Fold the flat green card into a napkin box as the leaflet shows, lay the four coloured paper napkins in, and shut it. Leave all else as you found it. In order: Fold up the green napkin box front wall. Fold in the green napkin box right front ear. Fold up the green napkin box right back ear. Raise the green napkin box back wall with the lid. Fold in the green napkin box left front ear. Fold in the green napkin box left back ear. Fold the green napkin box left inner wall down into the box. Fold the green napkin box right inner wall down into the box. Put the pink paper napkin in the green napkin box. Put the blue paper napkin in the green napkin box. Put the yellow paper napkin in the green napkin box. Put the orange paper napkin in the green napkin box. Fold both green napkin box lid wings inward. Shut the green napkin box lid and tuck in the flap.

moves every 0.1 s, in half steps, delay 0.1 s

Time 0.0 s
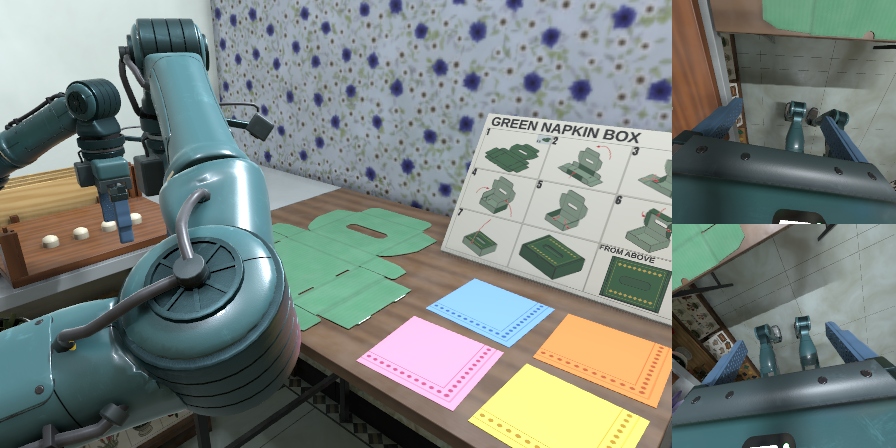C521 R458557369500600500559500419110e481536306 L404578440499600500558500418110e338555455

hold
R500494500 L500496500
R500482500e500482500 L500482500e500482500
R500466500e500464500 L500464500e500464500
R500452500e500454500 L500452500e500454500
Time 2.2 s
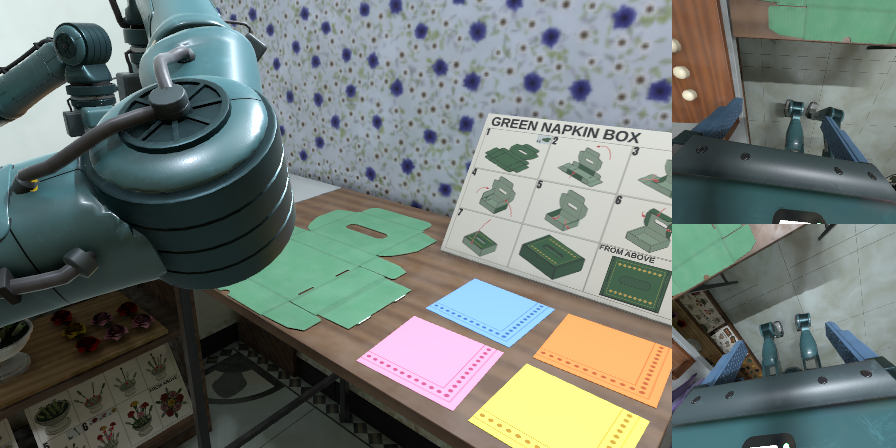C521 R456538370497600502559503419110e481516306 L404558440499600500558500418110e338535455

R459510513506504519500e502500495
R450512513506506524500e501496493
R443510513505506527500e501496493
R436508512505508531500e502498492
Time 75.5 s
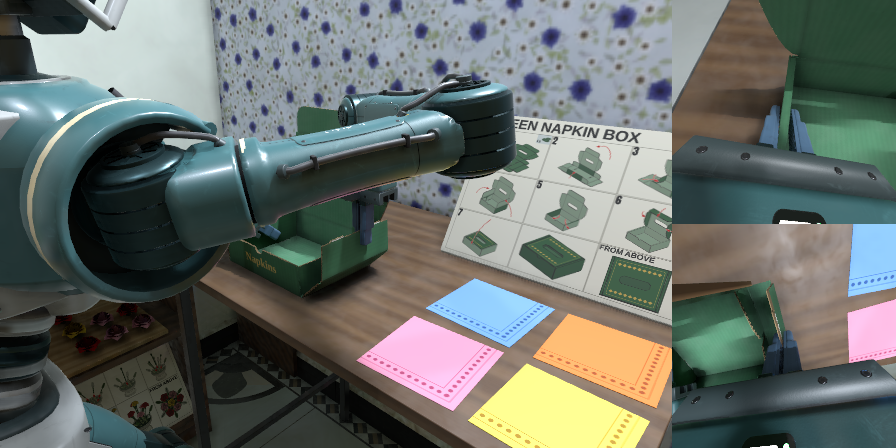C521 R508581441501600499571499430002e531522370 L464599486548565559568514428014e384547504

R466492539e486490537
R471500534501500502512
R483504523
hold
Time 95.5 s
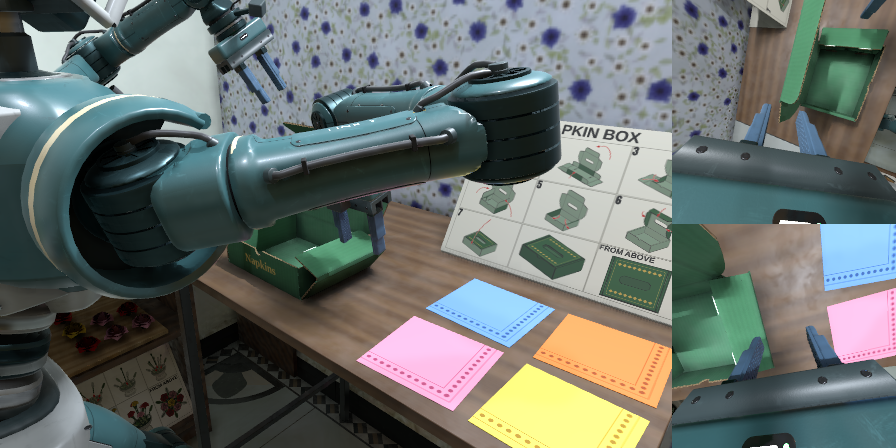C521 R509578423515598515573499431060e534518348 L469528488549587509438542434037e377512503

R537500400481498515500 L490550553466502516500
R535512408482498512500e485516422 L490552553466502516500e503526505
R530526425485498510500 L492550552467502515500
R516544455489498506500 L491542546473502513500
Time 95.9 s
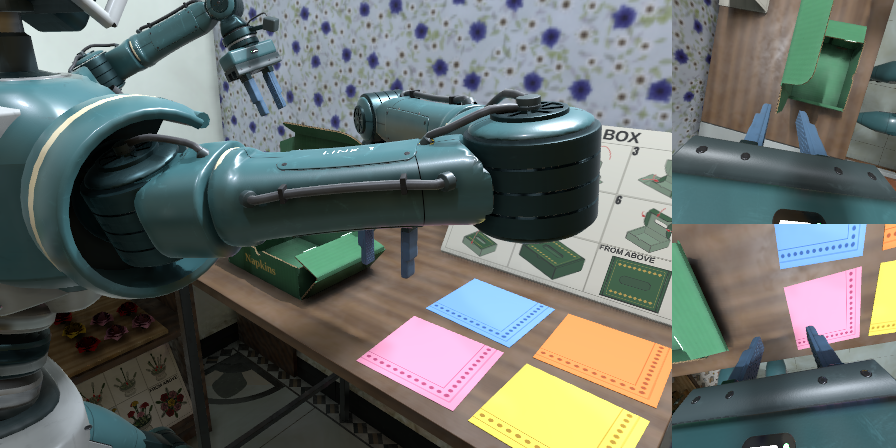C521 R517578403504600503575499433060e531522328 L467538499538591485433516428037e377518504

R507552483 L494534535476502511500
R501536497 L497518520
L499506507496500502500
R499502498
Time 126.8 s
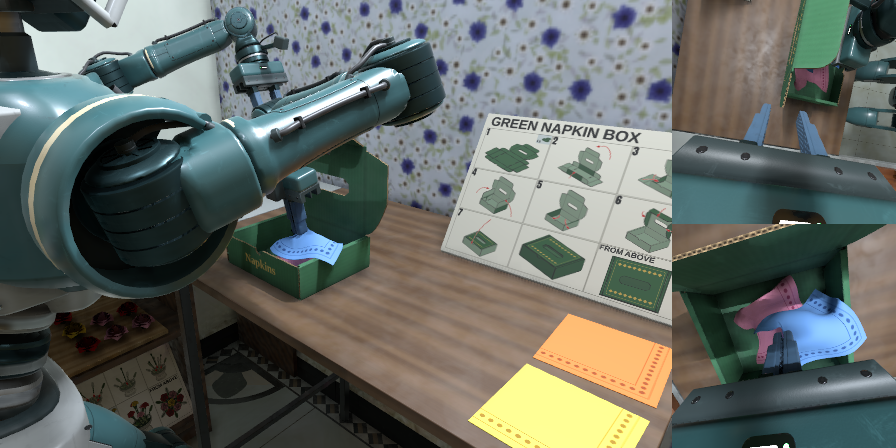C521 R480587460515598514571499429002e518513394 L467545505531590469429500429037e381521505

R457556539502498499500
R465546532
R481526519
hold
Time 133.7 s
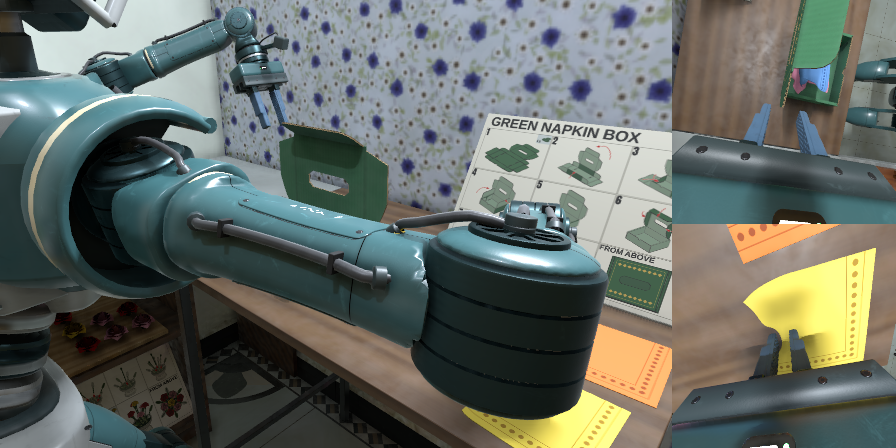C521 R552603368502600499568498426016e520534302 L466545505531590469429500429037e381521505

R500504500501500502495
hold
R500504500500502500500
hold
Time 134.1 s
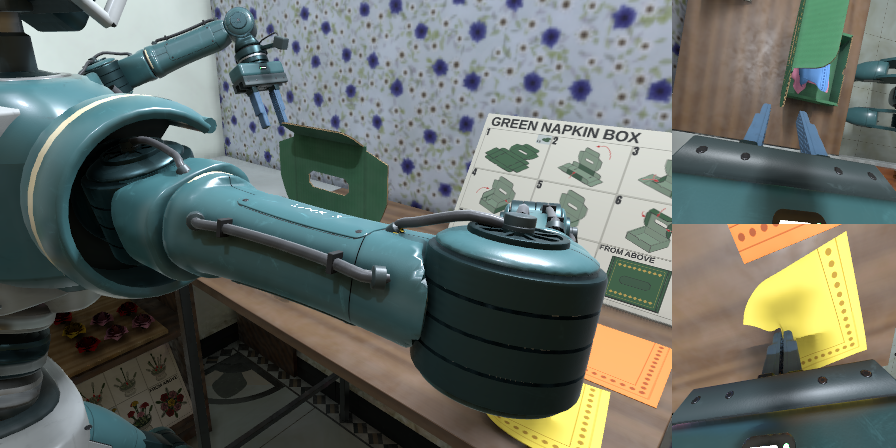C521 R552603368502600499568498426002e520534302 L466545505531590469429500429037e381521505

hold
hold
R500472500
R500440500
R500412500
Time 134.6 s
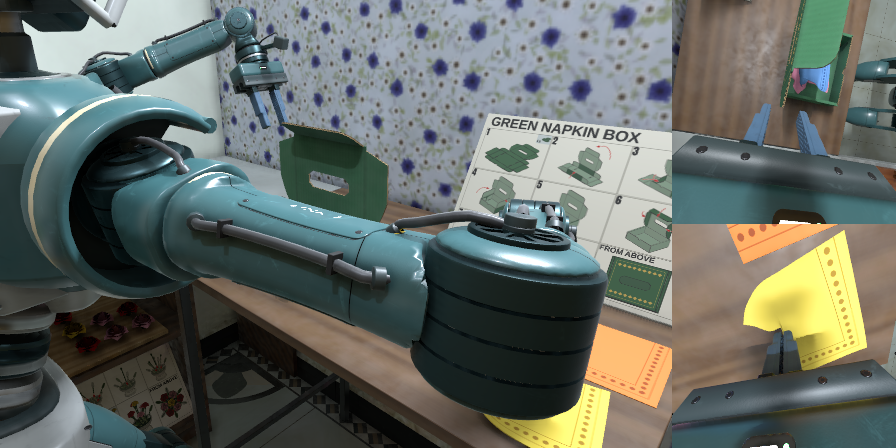C521 R552603368502600499567498426002e519533302 L466545505531590469429500429037e381521505

R497400504
R489400517
R478408535502500499500
R462428555504500498500
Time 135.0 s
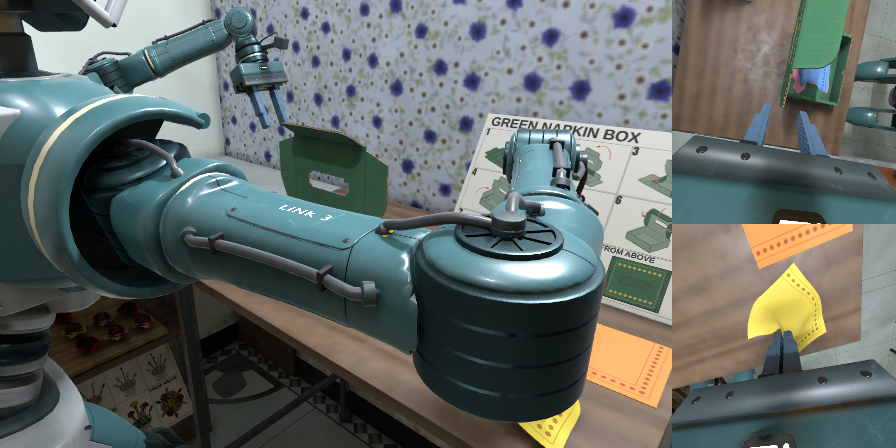C521 R551581369502600499567498426002e519532302 L467545505531590469429500429037e381521505

R448450572504498495500
R442468582504498495500e527470547
R439476585507498496500
R439478585507498496500
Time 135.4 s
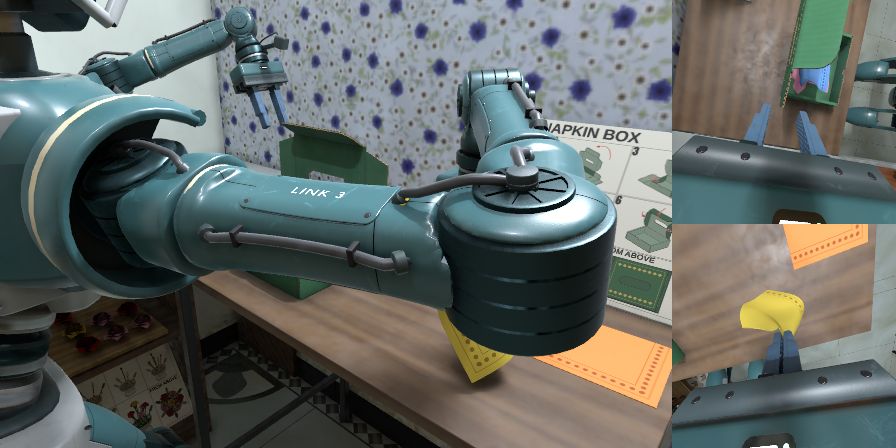C521 R543570381505600502568498427002e524527310 L467545505531590469429500429037e381521505

R438480583506496494500
R437480586507496496500
R437480586507498496500e520462578
R439478585507498496500e513458584
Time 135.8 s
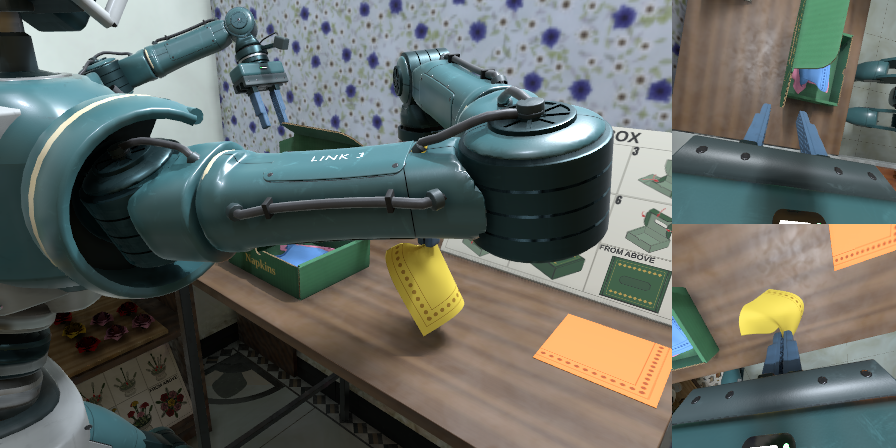C521 R528565401509599506569499428002e530521324 L467545505531590469429500429037e381521505

R439478585506498494500e509460588
R439478585509498495500e503464589
R437480586507496496500
R437482584507496496500
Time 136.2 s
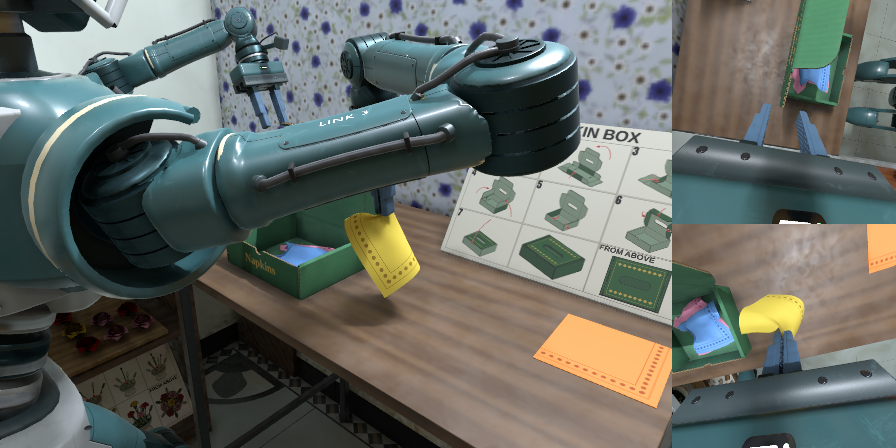C521 R514560419512599511570499429002e532512343 L467545505531590469429500429037e381521505

R437486584505498497500
R436494583504500498500
R432502580504500498500e470478596
R437520573e470488587
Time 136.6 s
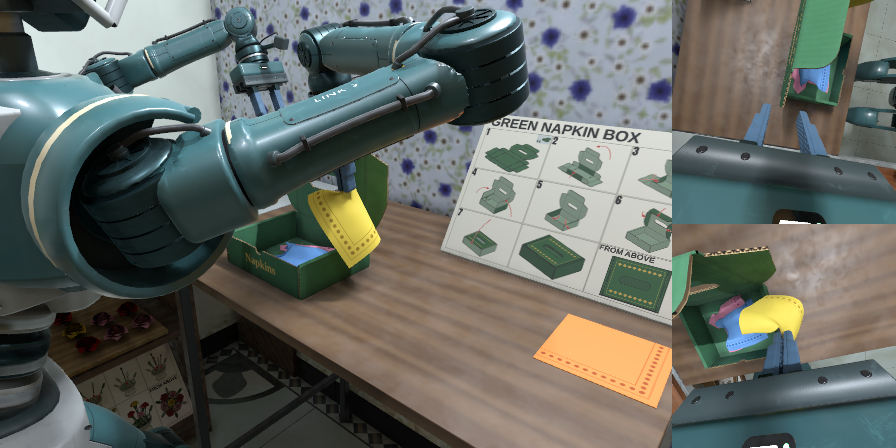C521 R500557437514598514571499430002e529506364 L467545505531590469429500429037e381521505

R448540560e475504575
R466564539
R479580520
R477580521
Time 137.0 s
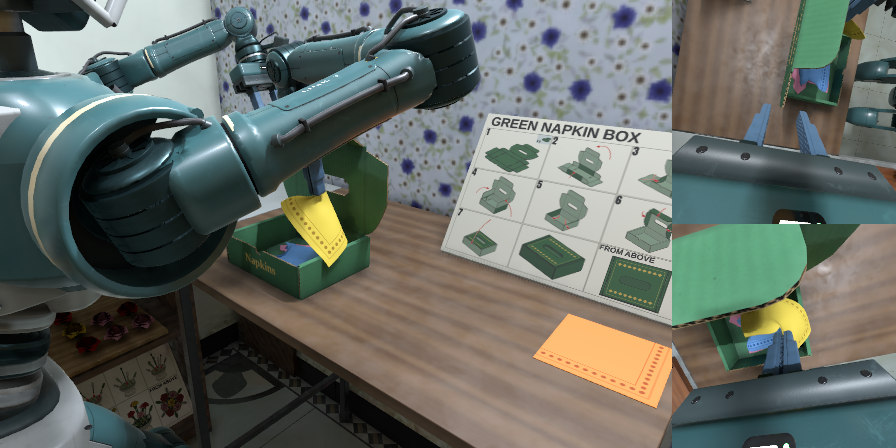C521 R489565450515598514571499430002e523507380 L466545505531590469429500429037e381521505

R469574531
R461568537500498500500
R457564542e470528557
R456560544e465528558
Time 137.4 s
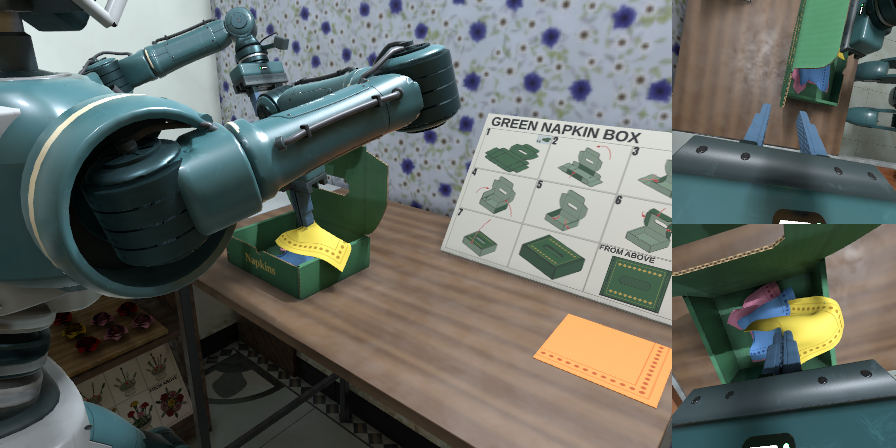C521 R483582456515598514571499430002e521515391 L466545505531590469429500429037e381521505

R456558544e462534557
R459554538e465534549
R467544532e472528536
R480526518e482516521
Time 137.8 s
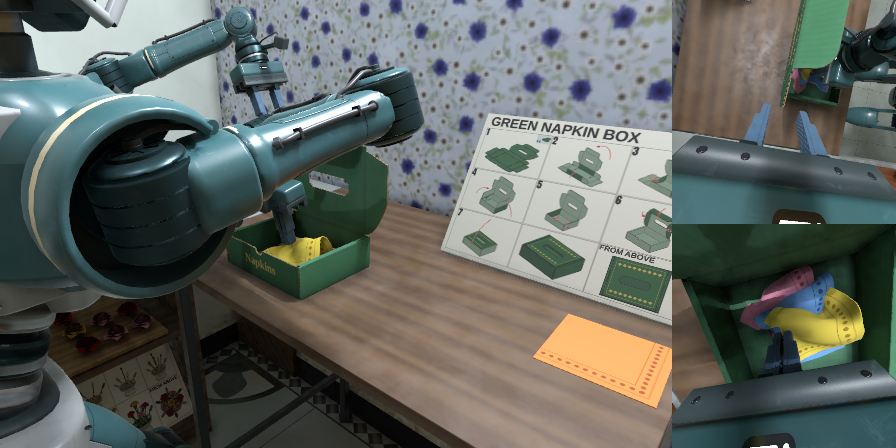C521 R474594465515598514571499430002e513522403 L466545505531590469429500429037e381521505

R492510507
hold
hold
hold
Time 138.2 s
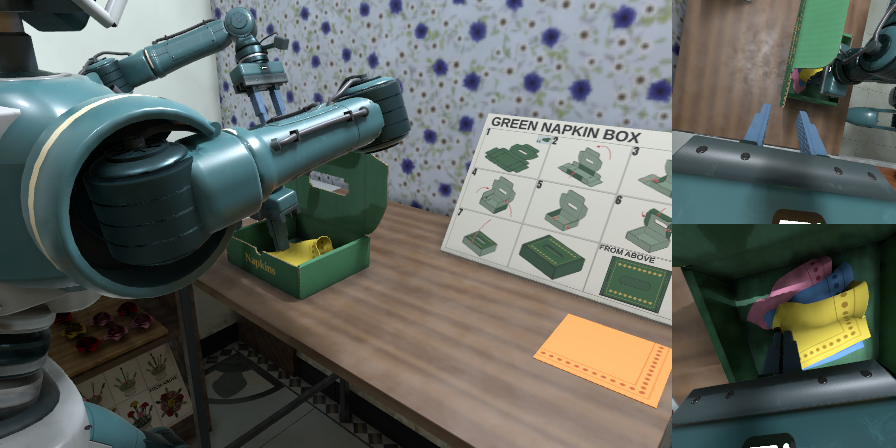C521 R471598468515598514571499430002e510524405 L467545505531590469429500429037e381521505

hold
hold
R500500500500500500528
hold
hold
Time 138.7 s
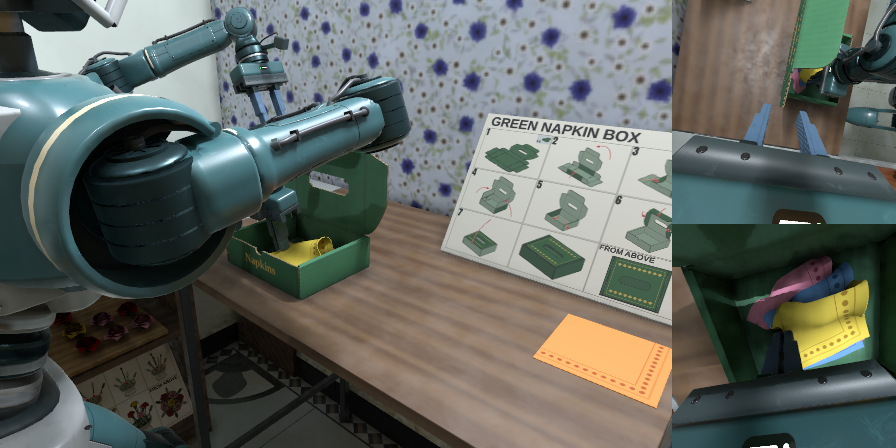C521 R471597468515598514571499430003e510524405 L466545505531590469429500429037e381521505

hold
hold
hold
R502494499500500500530
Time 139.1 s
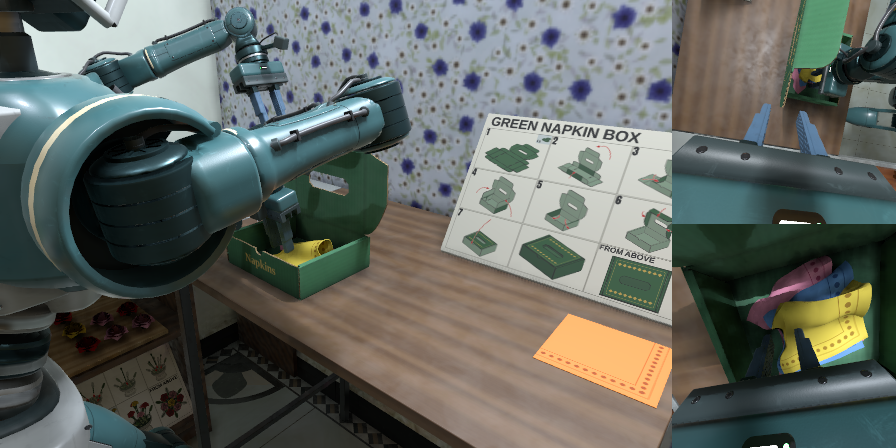C521 R471598468515598514571499430030e510524405 L466545505531590469429500429037e381521505

R504468500
R511436499
R521414489
R534412475e526450456
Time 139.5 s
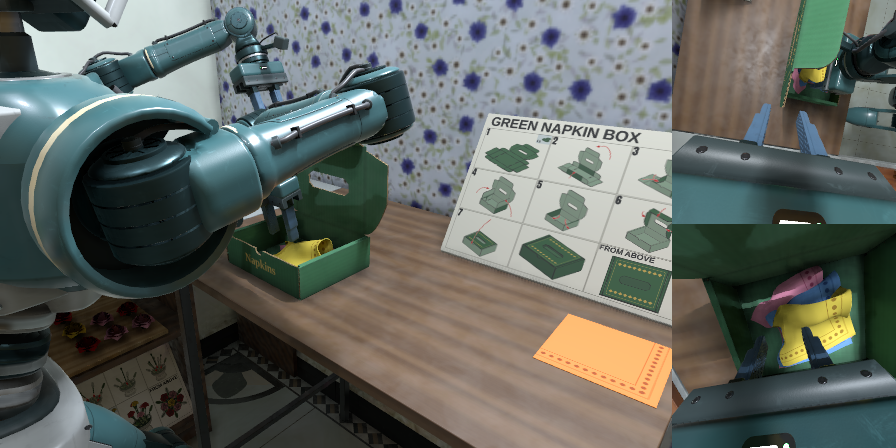C521 R472588467515598515572500430053e511521404 L466545505531590469429500429037e381521505

R549436453e538460441
R563460432e554476419
R571478421e555488409
R574482419e551492402
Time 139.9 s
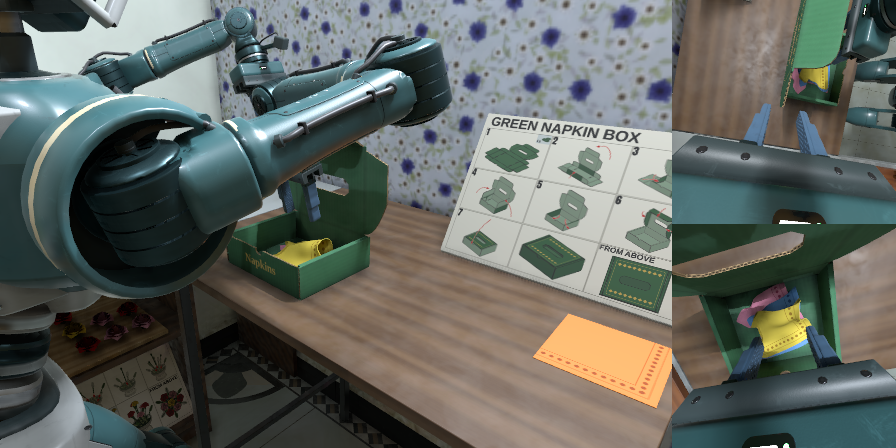C521 R484576456515598515572500430060e519512391 L466545505531590469429500429037e381521505

R575486421e544498401
R577490424498500501500e537504400
R584494429496500502500e530510400
R588498436495500503500e522514406
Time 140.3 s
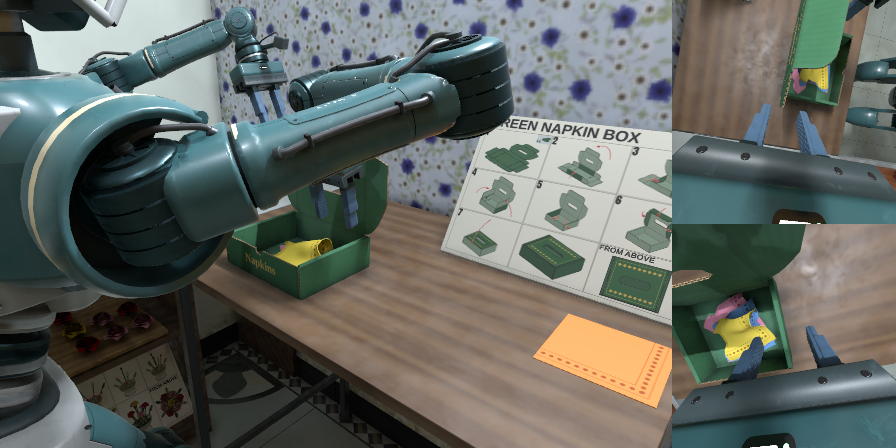C521 R498573441515598515572500430060e529512369 L466545505531590469429500429037e381521505

R592502443493500504500
R595504449493500504500
R598508449493500504500
R598508449493498504500
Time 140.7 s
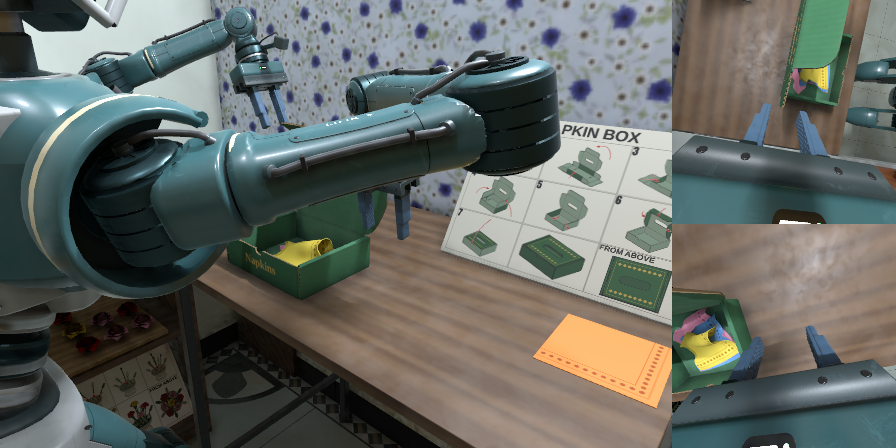C521 R520573428511599511572500431060e533516351 L466545505531590469429500429037e381521505

R598506449493498504500e499514448
R596506450493500504500e497508456
R596506450493500504500e497510465
R598506449493498504500e498512476
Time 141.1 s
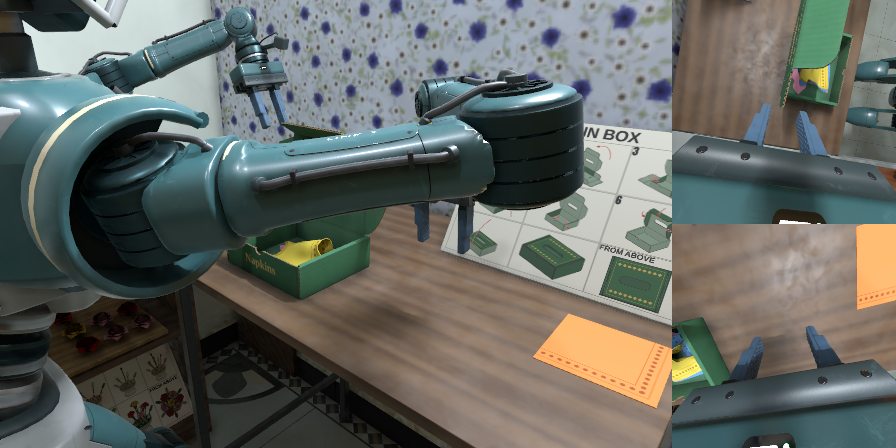C521 R541575417508599507573499431060e533519339 L466545505531590469429500429037e381521505

R598506449493498504500e498510480
R598506449493500504500e500508491
R598506449495500503500e501506497
R594508451495498503500e501504506
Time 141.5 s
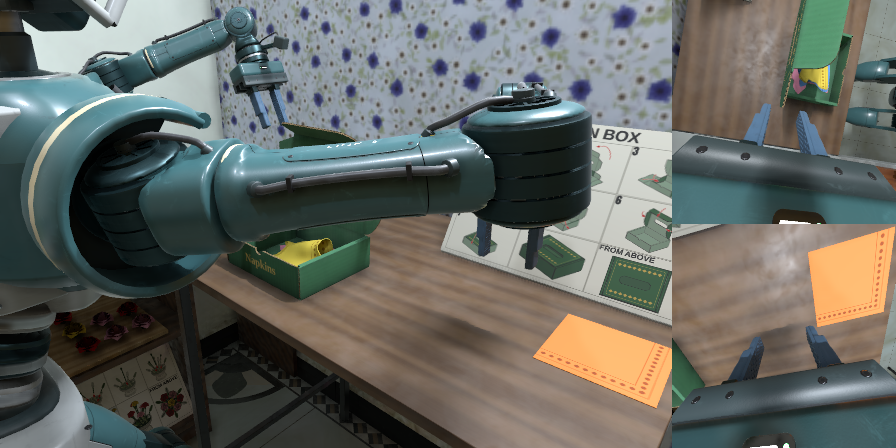C521 R563576406504600502573499432060e533522335 L467545505531590469429500429037e381521505

R587516455495498503500
R573528463495500503500
R545546478
R517554493
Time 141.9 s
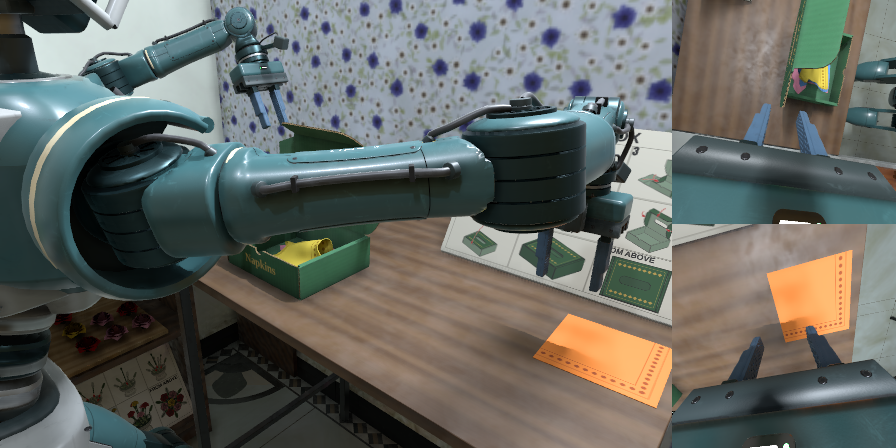C521 R578579398501600500574499433060e534524337 L466545505531590469429500429037e381521505

R503536501 L500500500
R498512501
R498502501
hold
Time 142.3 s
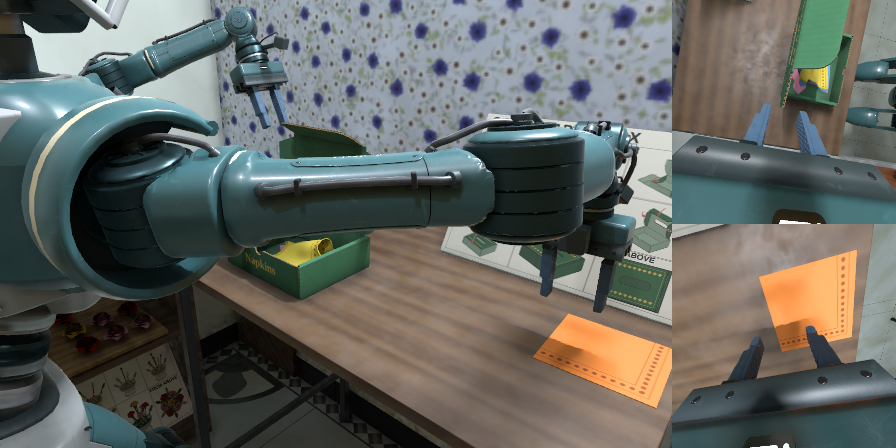C521 R581587397501600499574498432060e534527338 L467545505531590469429500429037e381521505

R501504502
R502524504
R503546505
R503556505
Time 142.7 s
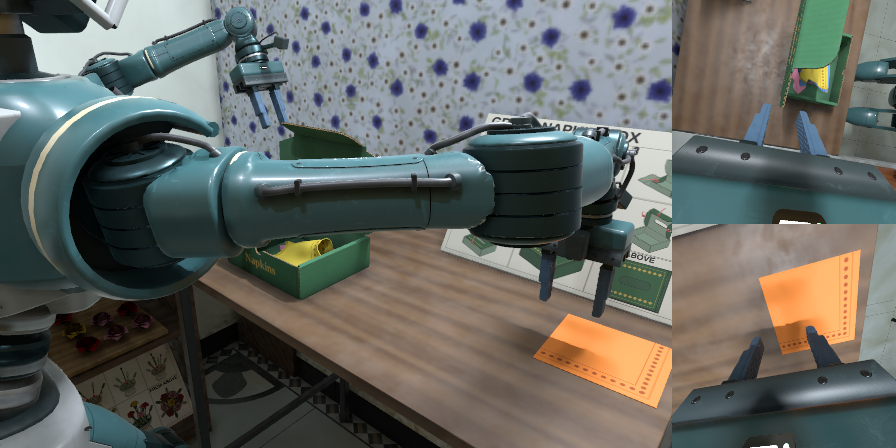C521 R581590397501600499574498432060e534527339 L466545505531590469429500429037e381521505

R503556505
R502550504
R501540502500500500492e501508511
R500522500
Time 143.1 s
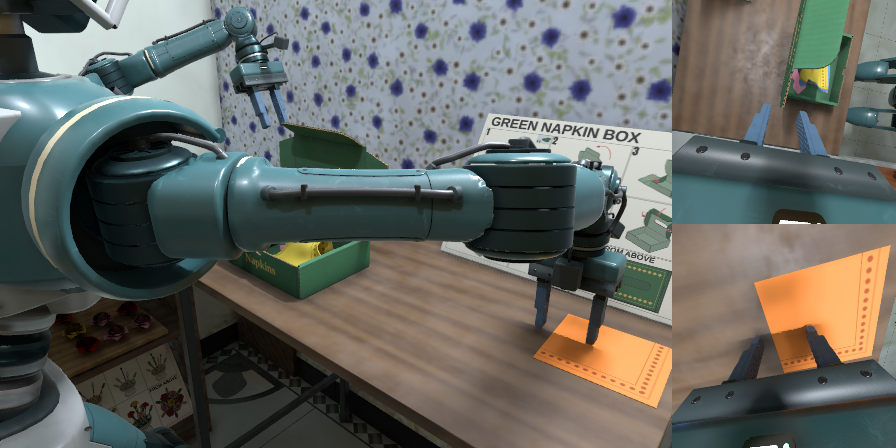C521 R582602398501600499574498432059e535532341 L467545505531590469429500429037e381521505

R500508500500500500487
R499504498500502500500
R503504496499502498491
hold
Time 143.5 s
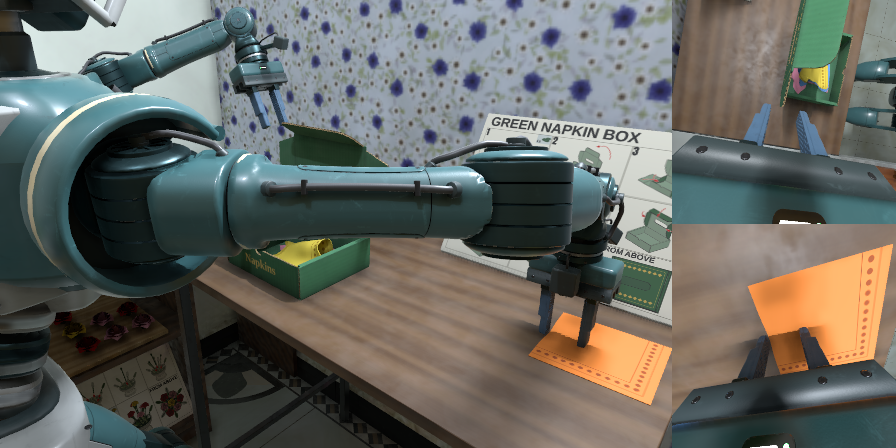C521 R581603399501600499573498432039e535532342 L466545505531590469429500429037e381521505

R501504497498502501490
hold
R500504500500500500490
R498504501500500500500
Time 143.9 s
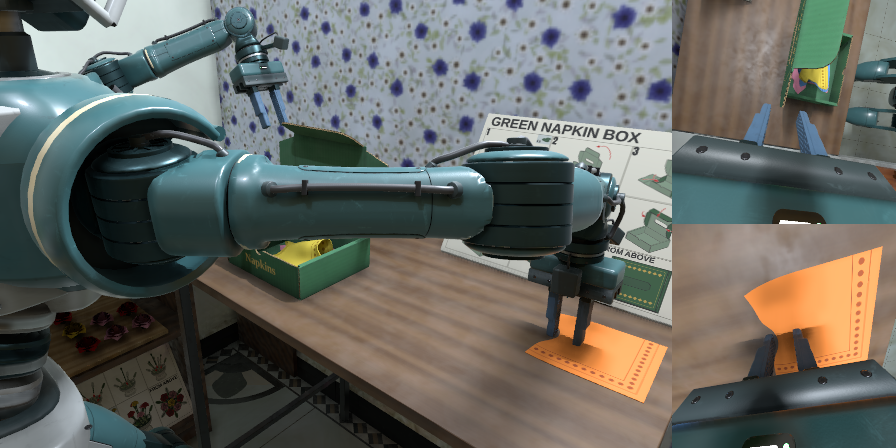C521 R582603398502600499573498431021e535532342 L466545505531590469429500429037e381521505

R497504499501500502491
hold
R499506498498502501500
R499506498498502501495
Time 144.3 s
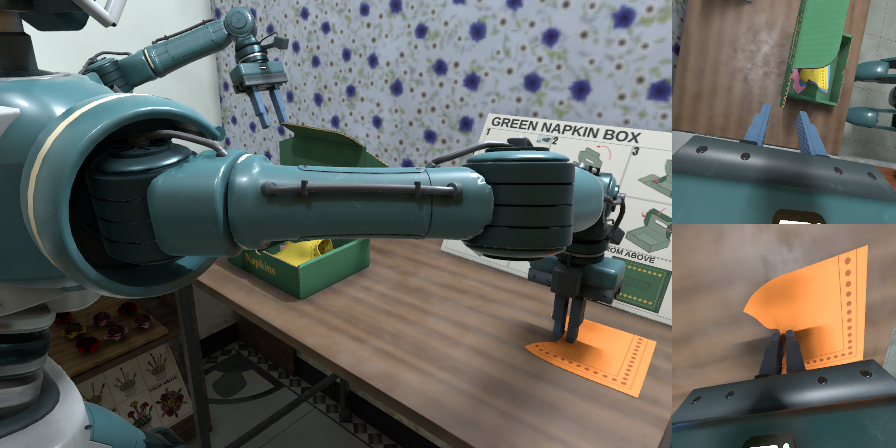C521 R582603398502600499573498431007e535532342 L466545505531590469429500429037e381521505

hold
R499506498
hold
hold
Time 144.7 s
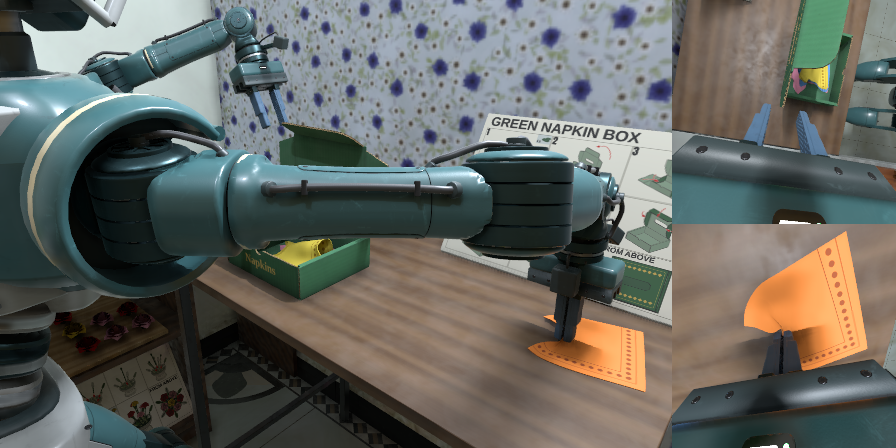C521 R582603399502600499572498431002e535532342 L466545505531590469429500429037e381521505

hold
R499474498
R500440500
R501408502
